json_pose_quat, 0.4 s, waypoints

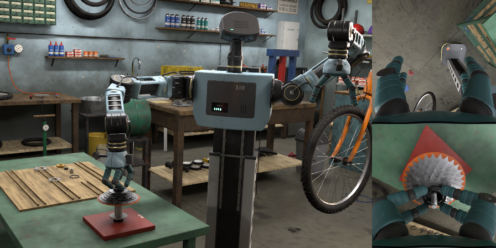R 569 -289 124, 0 6 -100, -100 10 0, 19, tips 19 -17 109, 19 18 109, -19 18 109, -19 -17 109. L 353 369 444, 0 0 -100, 0 -100 0, 112, tips 19 66 131, 19 -66 131, -19 -66 131, -19 66 131. Base. Camera 1851 228 595, -96 -23 -17, -24 97 4
{"right": {"position": [0.569, -0.289, 0.124], "rotation": [0.021, -0.672, 0.740, 0.021], "gripper": 0.019, "thumb": [0.019, -0.017, 0.109], "index": [0.019, 0.018, 0.109], "middle": [-0.019, 0.018, 0.109], "ring": [-0.019, -0.017, 0.109]}, "left": {"position": [0.353, 0.369, 0.444], "rotation": [0.001, 1.000, 0.000, -0.001], "gripper": 0.112, "thumb": [0.019, 0.066, 0.131], "index": [0.019, -0.066, 0.131], "middle": [-0.019, -0.066, 0.131], "ring": [-0.019, 0.066, 0.131]}, "base": [0.000, 0.000, 0.000]}

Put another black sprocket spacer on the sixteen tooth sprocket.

{"right": {"position": [0.569, -0.290, 0.122], "rotation": [-0.007, -0.672, 0.741, -0.004], "gripper": 0.004, "thumb": [0.019, -0.014, 0.107], "index": [0.019, 0.013, 0.106], "middle": [-0.019, 0.014, 0.107], "ring": [-0.019, -0.013, 0.106]}, "left": {"position": [0.353, 0.368, 0.444], "rotation": [0.000, 1.000, 0.000, 0.000]}, "base": [-0.001, 0.000, 0.000]}
